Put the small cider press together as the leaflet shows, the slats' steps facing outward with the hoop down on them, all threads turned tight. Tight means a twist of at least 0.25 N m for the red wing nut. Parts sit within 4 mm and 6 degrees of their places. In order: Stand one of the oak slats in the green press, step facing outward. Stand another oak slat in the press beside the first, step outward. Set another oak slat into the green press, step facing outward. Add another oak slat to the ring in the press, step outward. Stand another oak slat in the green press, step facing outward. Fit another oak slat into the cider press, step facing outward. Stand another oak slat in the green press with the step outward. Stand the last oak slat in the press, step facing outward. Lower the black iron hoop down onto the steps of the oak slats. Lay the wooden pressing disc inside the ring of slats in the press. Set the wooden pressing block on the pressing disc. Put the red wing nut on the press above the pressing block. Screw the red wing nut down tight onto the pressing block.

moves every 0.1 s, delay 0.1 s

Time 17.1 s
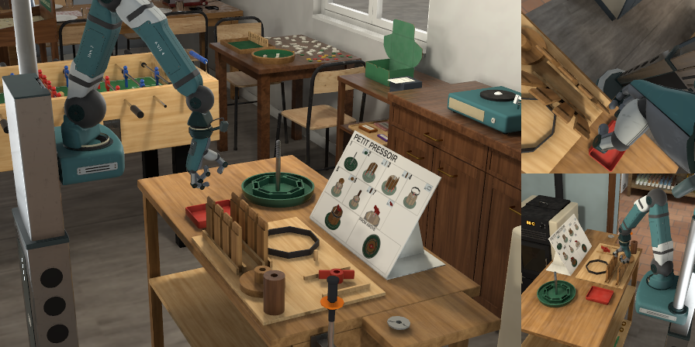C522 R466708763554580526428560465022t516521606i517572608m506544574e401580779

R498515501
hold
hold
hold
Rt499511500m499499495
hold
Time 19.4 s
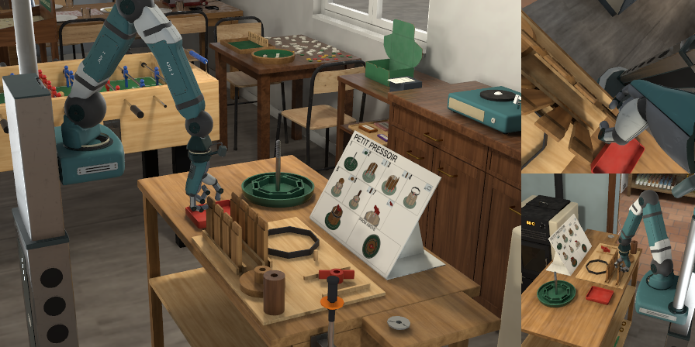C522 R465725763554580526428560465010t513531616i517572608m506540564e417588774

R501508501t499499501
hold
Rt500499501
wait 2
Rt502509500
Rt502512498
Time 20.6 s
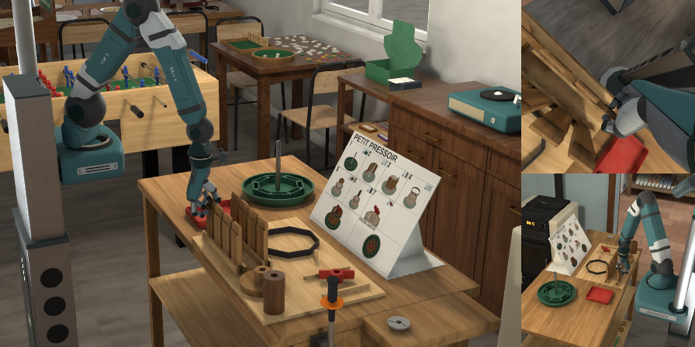C522 R465727763554580526428560465000t515546615i516573608m506540564e419589774

Rt502512496
Rt502512496m499500501
Rm499499501
R500501500t501512495
hold
R500500500
R500492500
R500482500
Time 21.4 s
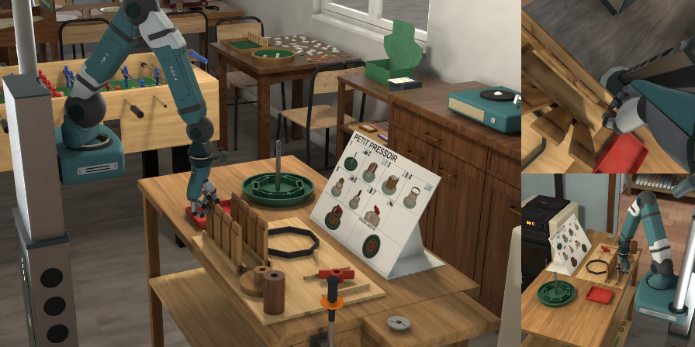C522 R465727763554580526428560465000t516550617i516575608m505540564e418588774

R500470500
R500460500m501500500
R500448500m502501500
R501440500
R501436502500499500500
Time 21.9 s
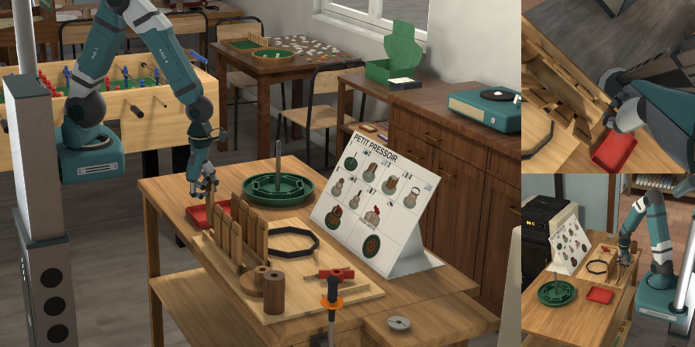C522 R465710763555580526428560465000t516551617i516576608m505540563e404581778

R504438505500496501500m500499501
R515448517500485501500m499498502
R527462532500473500500
R535480543500465500500
R539493549500461500500
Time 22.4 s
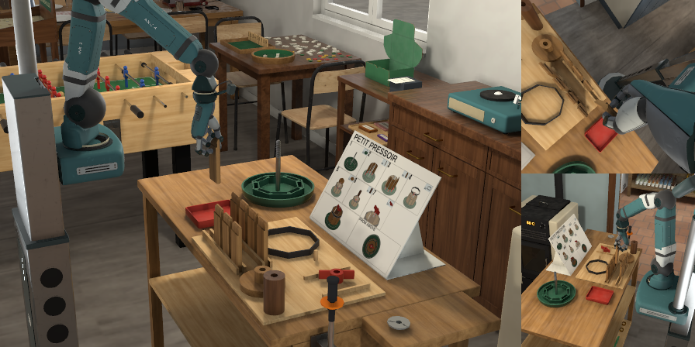C522 R471681771548580536436560452000t516551617i516576608m506540564e387576784

R541499551500459500500
R541500552500459500500
R540501552500460500500
R541501552500460499500
R541501552500461499500
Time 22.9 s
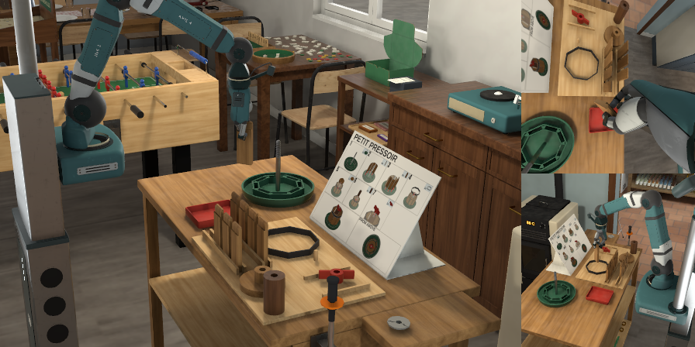C522 R490679798512580559483560422000t516551617i516576608m505540564e405581788

R541501552500462499500
R540501552500463499500
R540501551500464499500
R541502551500465499500
R540506549500466499500
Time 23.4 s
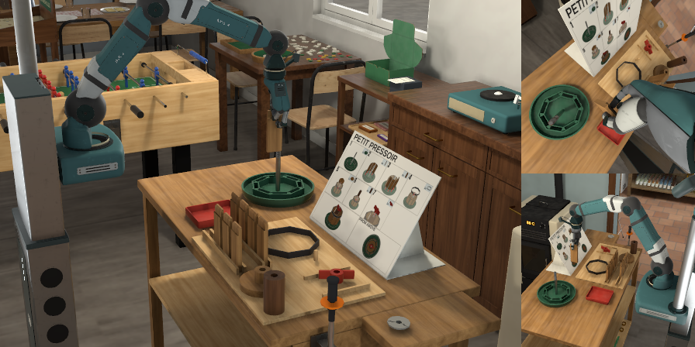C522 R509679824472580553536560429000t516551617i516576608m505540564e427594798

R534521543500471499500
R526538533500477499500
R515553519500487499500
R506561507
R501560500
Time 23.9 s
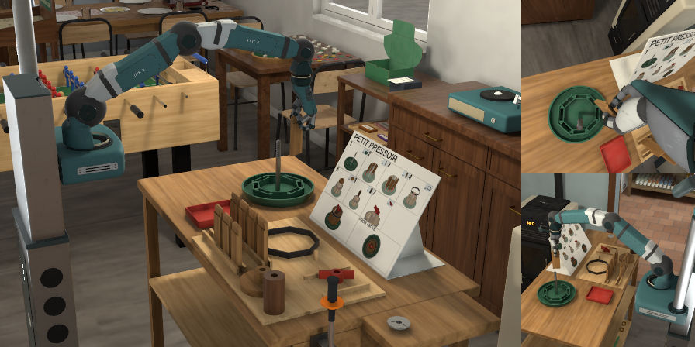C522 R524692843451579535564561453000t516552617i516576608m505540564e445618809

R500553499500500499500
R500541499
R500528500
R500514500
R500505500
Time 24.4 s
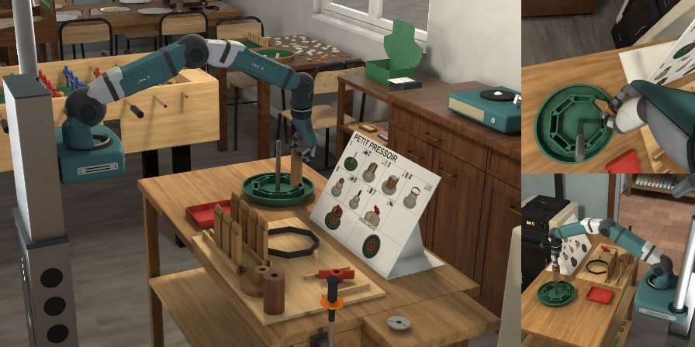C522 R524717843451580535564561453000t516552617i516576608m505540564e449626810

hold
hold
hold
R498501500500501500500
R497503500
R497504500
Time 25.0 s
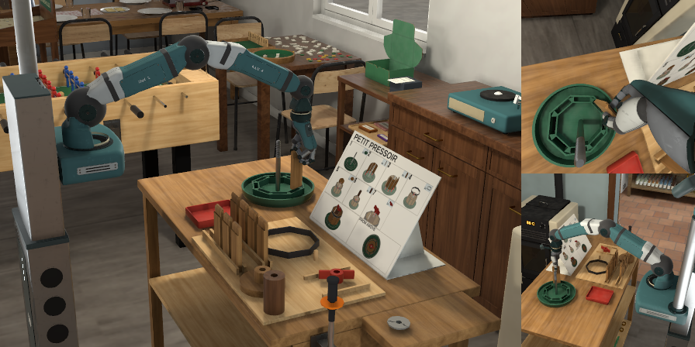C522 R524718843451580536564560453000t516552617i516576608m505540564e449627810

R499505500
R500506500
R500506500
R499506500
R500505500
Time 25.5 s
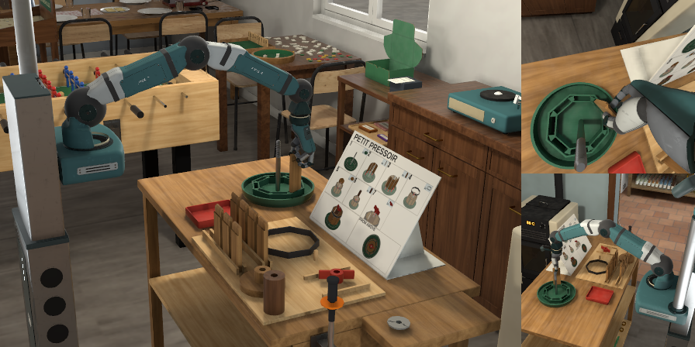C522 R523721843451580536564560453000t516552617i516576608m505540564e450627810

R500500500
hold
Rm500501500
Rm500502500
hold
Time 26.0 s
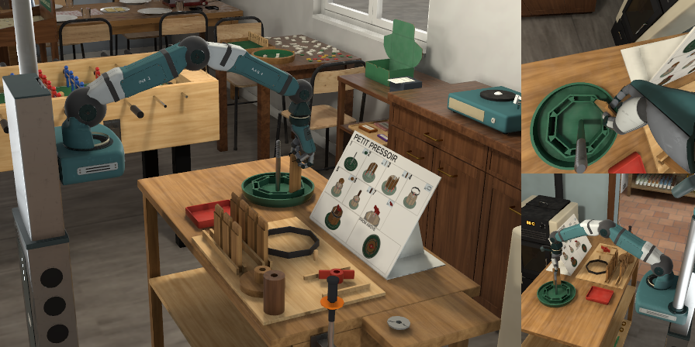C522 R523721843451580536564560453000t516551617i516576608m505540564e450628810

hold
R500496500
R500493500m500498501
R500490499
R501490498
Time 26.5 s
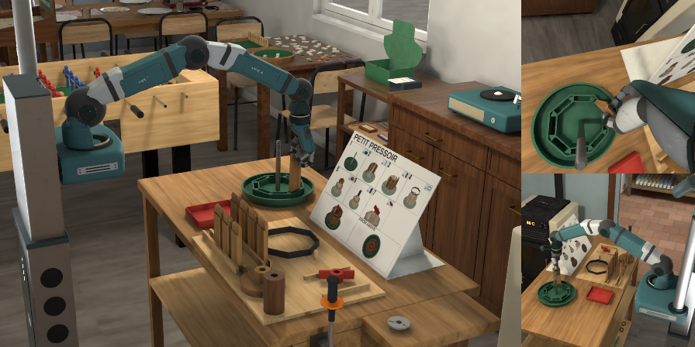C522 R523720843451580536564560453000t516552617i516576608m505541563e449627810

R503493497
R504497497
hold
R501500499
hold
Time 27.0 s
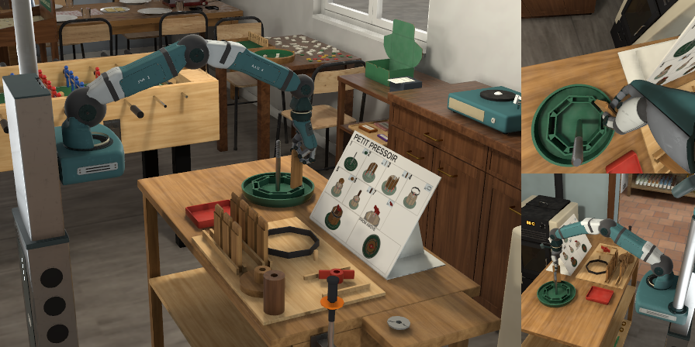C522 R524717842451580536564560453000t516551617i516576608m505540564e449626810

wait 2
R499501501500501500500
R498503502
R498504503
R498505503
R498506502
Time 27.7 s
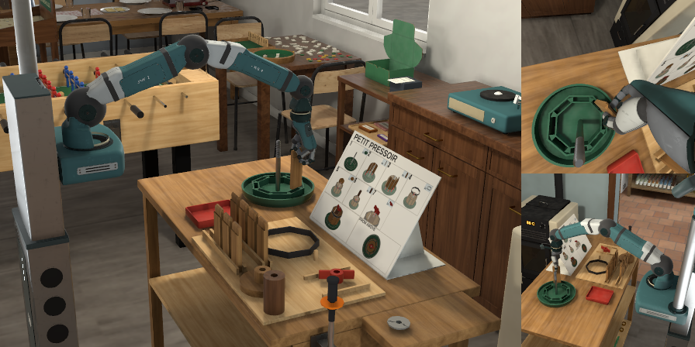C522 R524718843452580536564560452000t516551617i516576608m505540564e449627810

R498506501500501500500
R499505501
R500505501
R500506500
R500506500
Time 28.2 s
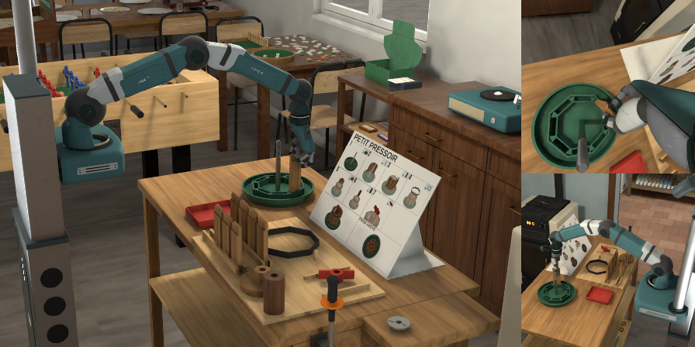C522 R523721843452580536563560451000t516551617i516576608m505540564e450628811

R500506500
R500505500
R500505500
R500506499
R500506500
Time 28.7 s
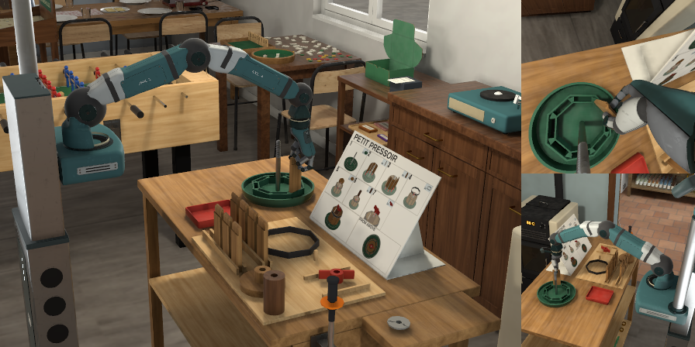C522 R523724844452580536563560451000t516552617i516576608m505540564e450629811

R500505500
R500503500
hold
hold
R501501499t499487504i500498499m501504511
R502501498t500460507i501494498m501504509
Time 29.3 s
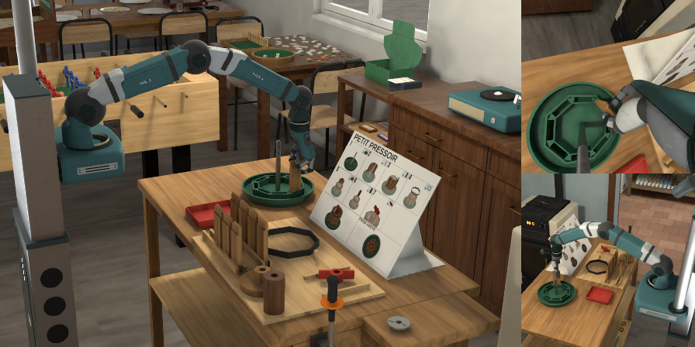C522 R523726843452580536563560451000t516551617i516576608m505540563e451630811

R502500498t500467506i501492497m501503505
R502499498t500480501i501492497m500500497
R502497499t501498497i501494499m500500497
R501495499t500488496i499505502m500500504
R500487500t501494490
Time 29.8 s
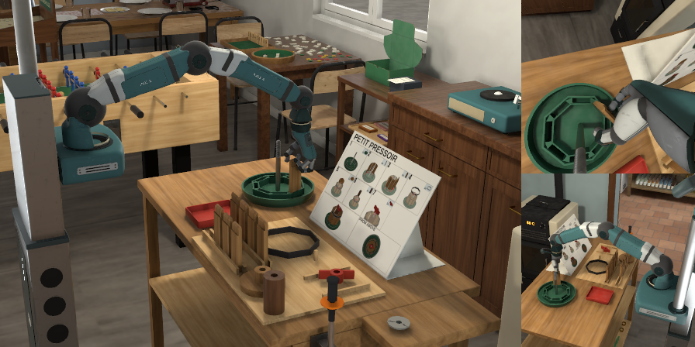C522 R524726843452580536563560451020t515520622i518566605m506543568e451631810

R500477500500501500500t500499486
R500463499t500506488
R497455495500503500500t499502498i500499500
R489455482500510500500t499499504i500495499m500500499
R480463467500518500500t500502498i500499500m499500500
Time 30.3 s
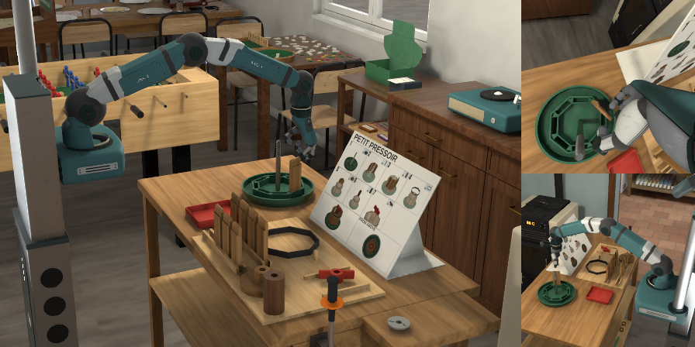C522 R523709841454580539562560449025t516518609i517572607m507543574e446618808

R473478455500524500500t501506495i501497499m500500498
R469492449500528501500t501510493i501495498m500500497
R468500447500531501500t501501498i500503500m500500501
R468501447500531501500t500498500i499504501
R467500447500532501500
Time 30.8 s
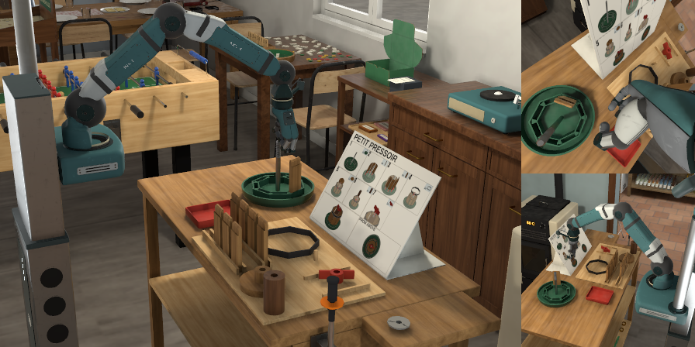C522 R511701820474580554535560428015t516525605i518567606m506543571e434600797

R468500446500533501500
R468501446500533501500
R468501446500533501500
R468501446500534500500
R467501445500535500500
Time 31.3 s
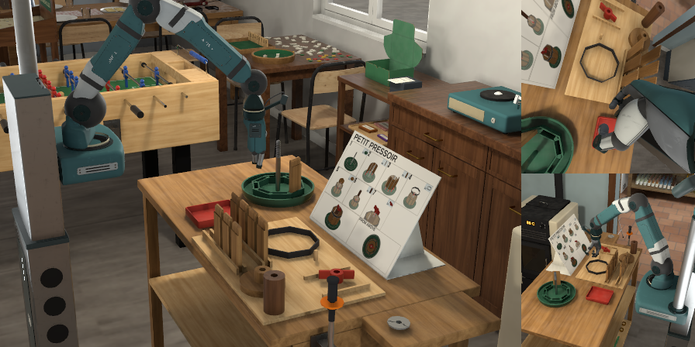C522 R495701792509580560489560421022t516521606i517572607m506543574e420588786

R467501446500536501500
R468501446500536501500
R469502447500536501500
R470505449500535500500
R475515458500529500500
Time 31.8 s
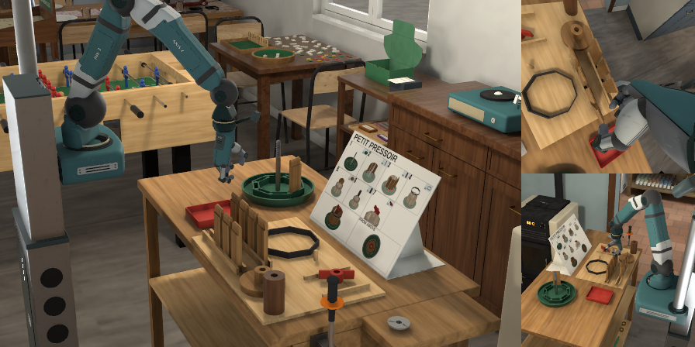C522 R480702764543580542444560444022t516521606i517572607m506543574e408583778

R482526469500522501500
R490529483500512501500
R496525493500505500500
R499514499
hold
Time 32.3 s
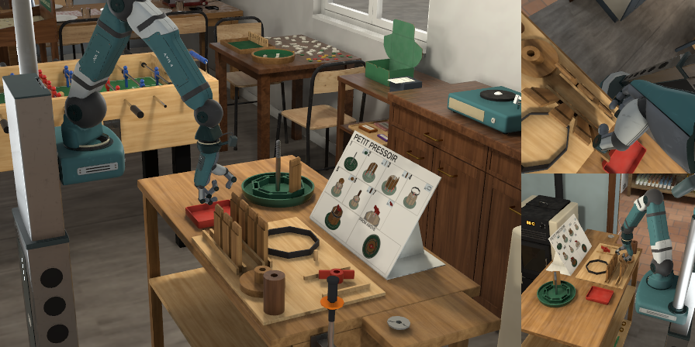C522 R472713749554580526428560465022t516521606i517572607m506543574e411585771

R500500500
hold
Rt499509500m499498497
Rt500511500m499499495
Rt500511500
Rt501508500m500500495
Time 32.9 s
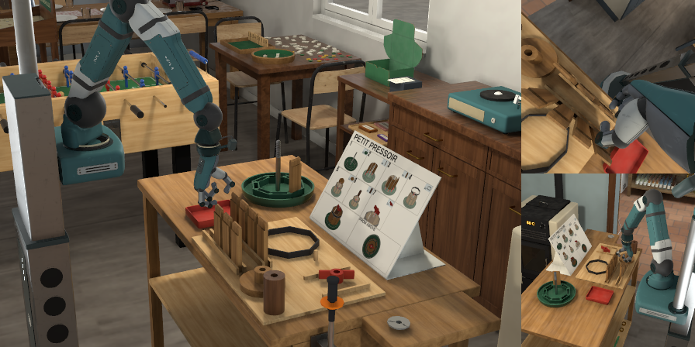C522 R472714749554580526428560465013t516529606i517572607m505542571e412585771

Rm500499496
Rt500502501
Rt499500502m500499497
Rt499499503m500499498
Rt499499503m500499498
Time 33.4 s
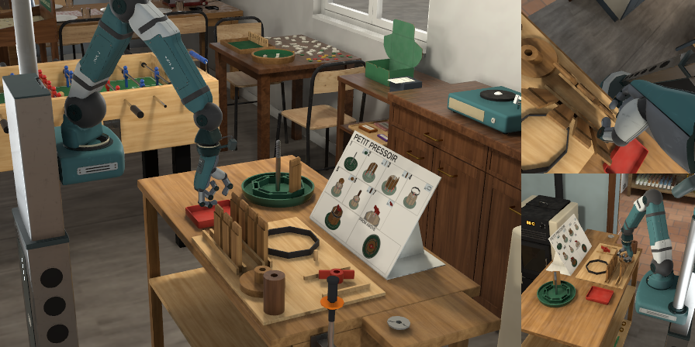C522 R472714749554580526428560465008t516534608i517572607m505541565e412585771

Rt498499503
Rt498499503
hold
Rt499500502
R500501500t499500502
R499508499
R497517499t499499502
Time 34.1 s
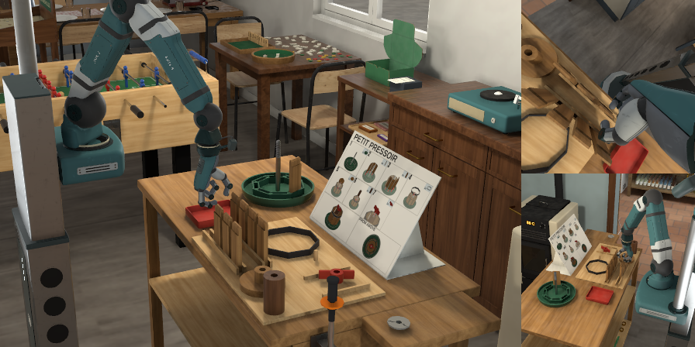C522 R472714749554580526428560465009t513533613i517572607m505540564e412585771

R498524499
R499527500
R501523501t500499501
R502517501t500499501
R502508501t500499501
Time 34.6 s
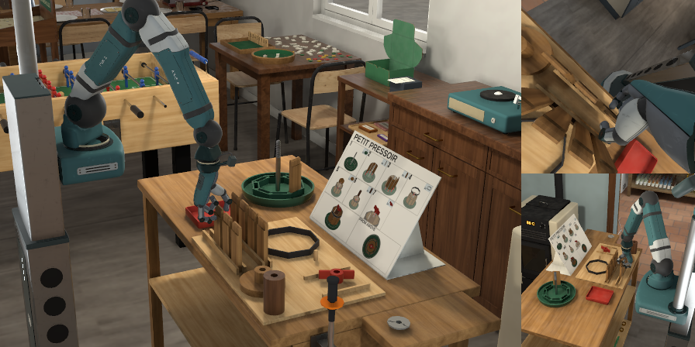C522 R471726749554580526428560465010t513532615i517572607m505540564e420591767

Rt500499501
R500500500t500500501
Rt500500501
Rt500501501
Rt502508500
Rt502512498
Rt502512498
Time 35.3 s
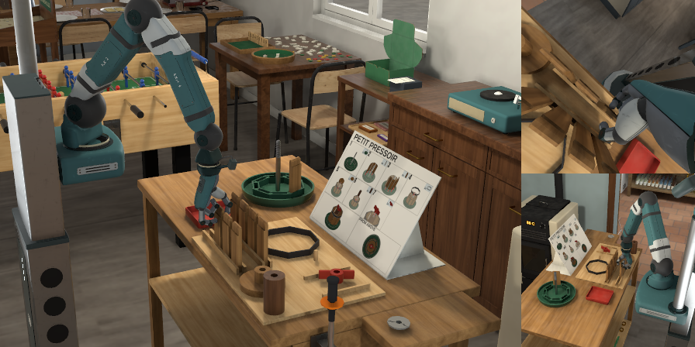C522 R472727749554580526428560465007t513534617i517572607m505540564e421592767

Rt502512497
Rt503512496
Rt503512496
Rt502512496
Rt502512495m501500501
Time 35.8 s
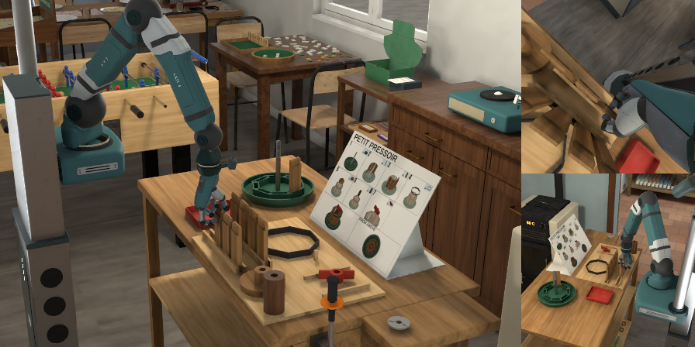C522 R472727749554580526428560465000t516547615i517573607m505540564e421592767

Rt502512495m501499501
R500501500t502512495
Rm500499502
Rt502512495
R500500500
R500493500
R500484500
R499471500
